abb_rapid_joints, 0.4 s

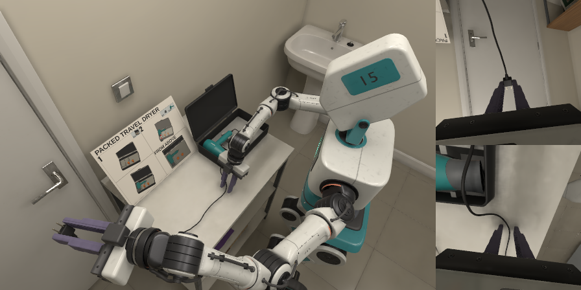R joints 85 -3 -92 78 84 -73 8, 439 147 22, 6 24 -97, -96 28 1, 30. L joints 113 65 -47 52 68 -70 -13, 575 675 556, 95 18 -24, -18 98 0, 23. Torso joints 314. Base. Camera 220 748 1106, 26 -57 -78, -90 -43 2
T_ROB_R: MoveAbsJ [84.8,-2.7,-92.1,78.4,83.7,-73.1,7.9], vmax, fine, tool0;
T_ROB_R: g_MoveTo 30.4;
T_ROB_L: MoveAbsJ [113.1,65.4,-46.9,52.4,68.1,-70.1,-13.1], vmax, fine, tool0;
T_ROB_L: g_MoveTo 22.9;
Set_torso [314.2];
Set_base [0.0,0.0,0.0];

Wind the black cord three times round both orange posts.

T_ROB_R: MoveAbsJ [84.0,-2.6,-92.7,78.5,82.9,-72.5,8.1], vmax, fine, tool0;
T_ROB_R: g_MoveTo 0.4;
T_ROB_L: g_MoveTo 0.2;
